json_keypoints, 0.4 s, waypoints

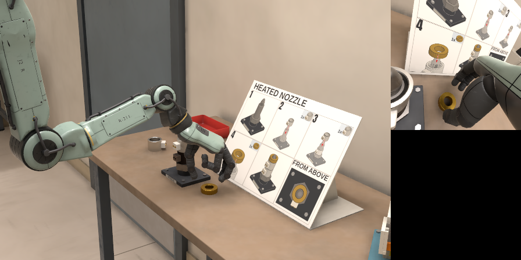R 554 -147 904, 6 4 -100, 63 -78 0, 58, tips 20 18 148, 31 95 150, 8 94 150, -13 49 73. Camera -535 -1095 1561, 69 63 -34, 67 -74 -1
{"arm": {"points": [546.8, -151.4, 1023.8, 529.1, -116.4, 903.9, 578.0, -176.7, 904.2], "thumb": [19.8, 17.7, 148.4], "index": [30.8, 95.0, 150.2], "middle": [7.6, 93.9, 149.9], "ring": [-13.3, 49.4, 72.9]}}

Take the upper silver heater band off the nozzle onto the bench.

{"arm": {"points": [509.0, -107.7, 1104.9, 539.3, -53.5, 994.3, 566.6, -131.2, 994.3], "thumb": [19.2, 15.2, 148.4], "index": [30.5, 96.3, 150.2], "middle": [7.6, 96.6, 150.0], "ring": [-13.3, 48.4, 78.9]}}
